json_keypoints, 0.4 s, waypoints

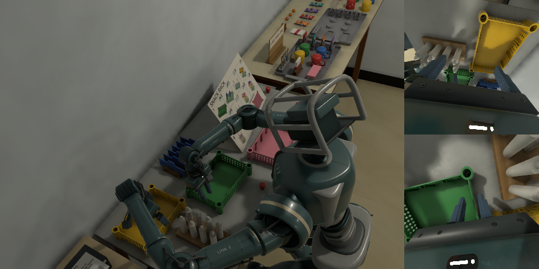R 408 86 80, -26 2 -97, 7 100 0, 29. L 478 317 197, -3 -26 -97, 100 -8 -1, 110. Base. Camera -150 789 1291, 43 -57 -70, -85 -52 -10
{"right": {"points": [438.5, 83.7, 196.4, 405.9, 61.3, 80.5, 409.3, 109.8, 80.3]}, "left": {"points": [481.3, 347.4, 312.5, 542.8, 311.5, 196.1, 413.2, 321.5, 197.1]}, "base": [0.0, 0.0, 0.000]}

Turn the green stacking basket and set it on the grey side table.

{"right": {"points": [438.6, 83.9, 149.2, 406.0, 61.6, 33.3, 409.4, 110.1, 33.2]}, "left": {"points": [481.1, 347.2, 312.6, 542.7, 311.5, 196.2, 413.1, 321.4, 197.1]}, "base": [-0.1, -0.1, 0.000]}
